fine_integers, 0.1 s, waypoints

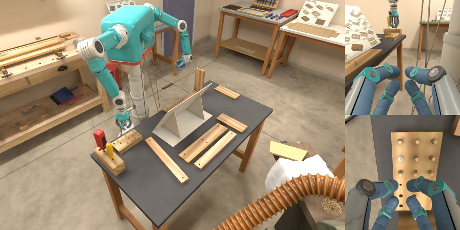R 150 -579 113, 1 0 -100, 24 -97 0, 20, tips 0 -17 123, 16 0 123, 0 16 123, -16 0 123. L 299 206 127, -28 -96 1, -69 20 70, 14, tips 0 14 123, 14 0 123, 0 -14 123, -13 0 123. Base. Camera 656 -1450 1033, -18 74 -65, 97 24 1
14980,-57899,11341,31160,3840,145,1974,0,-1670,12294,1629,0,12284,0,1644,12325,-1624,0,12297,29906,20571,12718,13540,-8093,4062,1397,0,1386,12299,1351,0,12322,0,-1351,12305,-1332,0,12288,0,0,0

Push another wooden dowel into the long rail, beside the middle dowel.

14784,-58290,11428,31158,3800,88,1973,0,-1692,12303,1641,0,12281,0,1694,12324,-1670,0,12264,30017,20570,12685,13511,-7949,4062,1466,0,1393,12298,1340,0,12350,0,-1417,12349,-1336,0,12346,-42,2,-3
